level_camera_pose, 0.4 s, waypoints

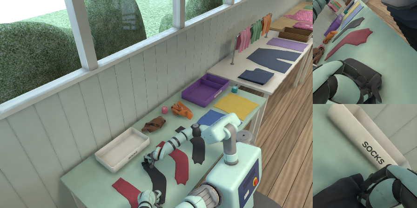R -114 1255 1019, -4 100 4, -72 -6 69, 0, tips 14 39 101, 18 50 105, 2 47 104. L -51 1254 740, 1 100 1, -40 1 -92, 0, tips 13 -39 102, 18 -49 105, 1 -44 103. Base. Camera 1267, -3 59 80, 100 5 0
R472814505496600504428494569000t500500500i500500500m500500500 L487814435501600501460501408000t500500500i500500500m500500500 B500500500

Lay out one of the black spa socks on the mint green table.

R473811504496600504428494569000t505531479i498474486m502489494 L488811435500600500459500409000t505468478i498526486m503510495
